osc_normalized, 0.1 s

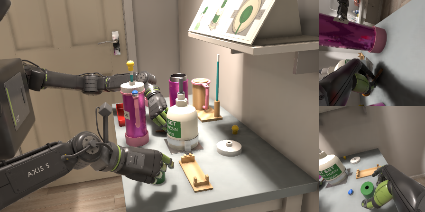R 470 -252 59, 31 67 -67, 91 -42 0, 51, tips 15 1 125, 15 92 126, 6 44 74, -10 40 66, -21 39 60. L 579 37 16, 54 -28 -79, 40 92 -5, 0, tips 15 -38 124, 16 -56 126, 7 -43 72, -10 -40 64, -21 -39 58. Base. Camera 382 -857 446, 17 92 -34, 98 -20 -5

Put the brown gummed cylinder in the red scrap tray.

[0.000, 0.000, 0.000, 0.000, 0.000, 0.000, -0.06, 0.000, 0.000, 0.000, 0.000, 0.000, 0.000, 0.000, 0.000, 0.000, 0.000, 0.000, 0.000, 0.000, 0.000, 0.000, -0.001, -0.001, 0.008, 0.000, 0.000, 0.000, 1.00, 0.002, -0.007, 0.001, 0.000, 0.000, 0.000, 0.000, -0.001, -0.011, 0.000, 0.000, -0.011, 0.006, 0.000, -0.009, 0.000, 0.000, 0.000]
